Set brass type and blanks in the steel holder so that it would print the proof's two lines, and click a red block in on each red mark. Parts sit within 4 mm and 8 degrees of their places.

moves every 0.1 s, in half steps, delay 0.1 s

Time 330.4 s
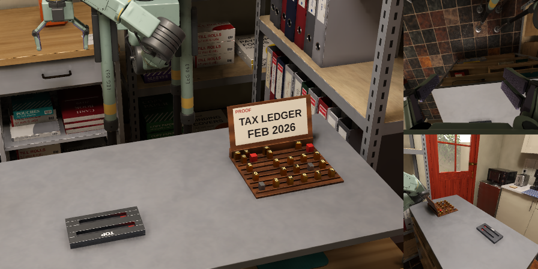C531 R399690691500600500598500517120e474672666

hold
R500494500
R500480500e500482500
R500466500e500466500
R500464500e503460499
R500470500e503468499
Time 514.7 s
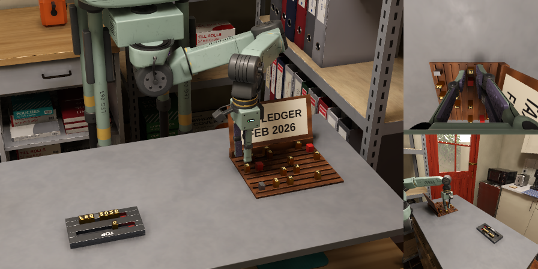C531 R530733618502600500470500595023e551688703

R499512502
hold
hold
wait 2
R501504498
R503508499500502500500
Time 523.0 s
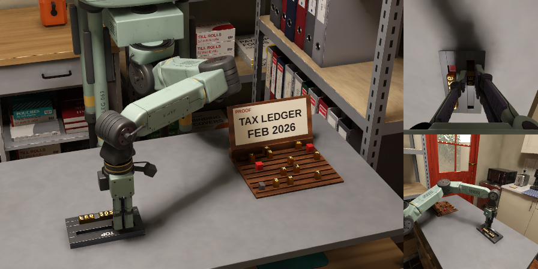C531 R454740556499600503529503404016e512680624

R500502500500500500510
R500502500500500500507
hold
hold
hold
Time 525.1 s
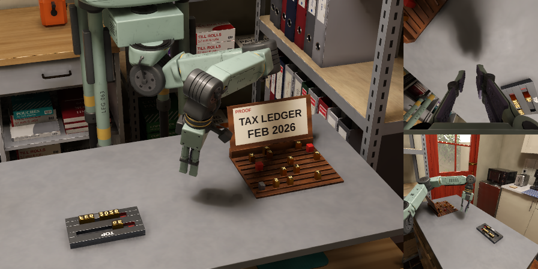C531 R496724592488596524468519407023e541682656

R572496563507532516500e521488564
R572498563507532516500e517488564
R573498561507532516500e513490560
R574498564506532517500e511490559
R576500565506530517500e510494556
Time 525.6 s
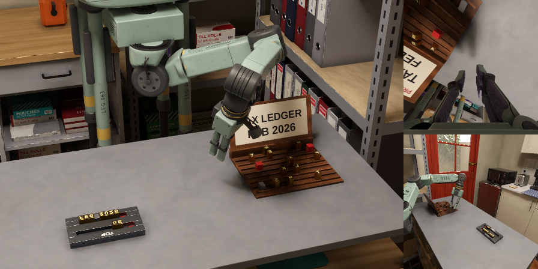C531 R515723609482592534439517422023e546680674

R579504567505530519500e507494557
R578506566505530519500e498480554
R579510567505530519500e491468552
R579512567505528516500e488466546
R570516559503522515500e491478536
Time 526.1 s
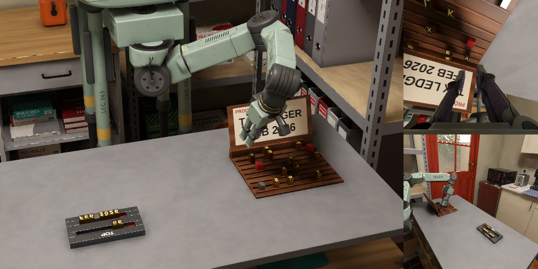C531 R536724627476587544419507442023e547675689

R560522552502518513500e495490529
R541530534502512508500e502504517
R523532517502508505500
R509528505
R502520501
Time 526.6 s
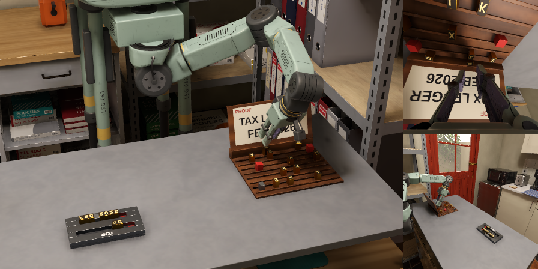C531 R548731637473584548412499453023e546674696

R500510500
R498504499
hold
hold
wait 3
R500502500500502500500
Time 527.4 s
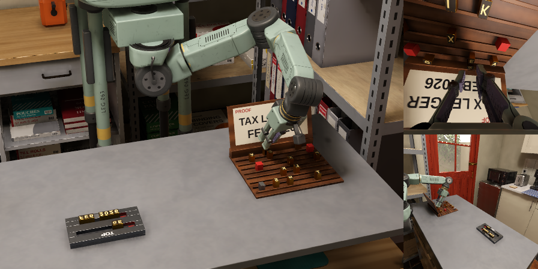C531 R548733637474584548412500453023e547676696

R500506500
R501510498
R503512499
R502512501
R500512500
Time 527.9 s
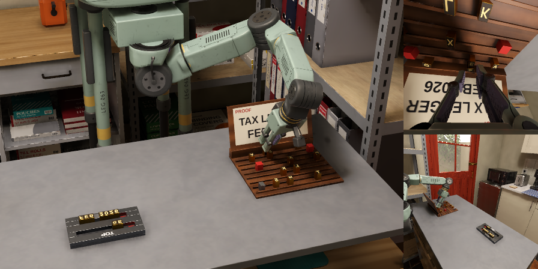C531 R548735636474584548411500454023e547677695

R500512500
R500510500
R500510500
R500510500
R500512500
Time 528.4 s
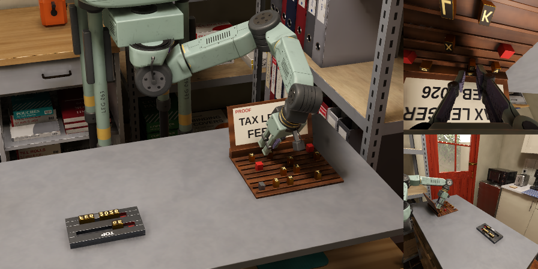C531 R548738636474584548411500454023e548678695

R500512500
R500510500
R500506500
R500504500
hold
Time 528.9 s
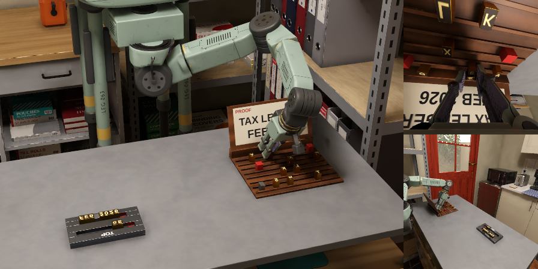C531 R548741637474584548411500454023e548679695

R500500500500500500490
hold
R500500500
hold
hold
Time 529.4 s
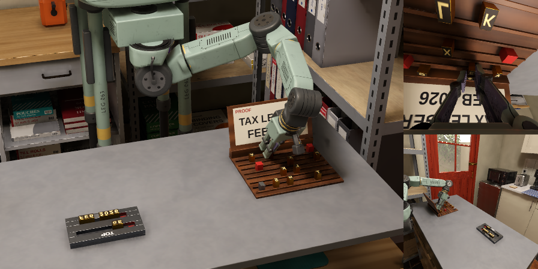C531 R548741637474584548411500454017e549679695

hold
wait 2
R500486500
R500470500
R499456497500502500500
R503452490500504500500
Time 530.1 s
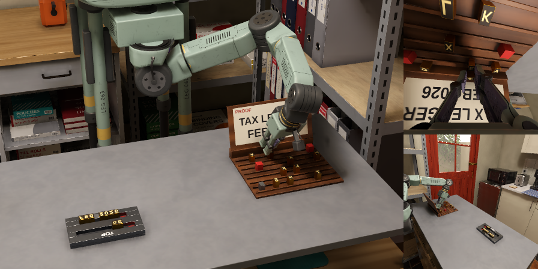C531 R548737636474584548411500454016e548678696

R508462470500510500500e488474464
R512474449500516500500e485472441
R514488442501518498500e484478429
R514498442501518498500e487488433
R511510456500514500500e491500449
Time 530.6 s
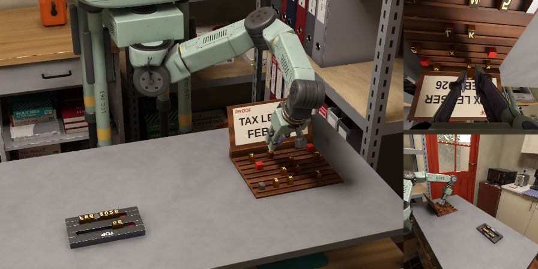C531 R551729626480584551407500464016e545672685

R508516470500508500500
R505518487500504500500
R502516497
hold
hold
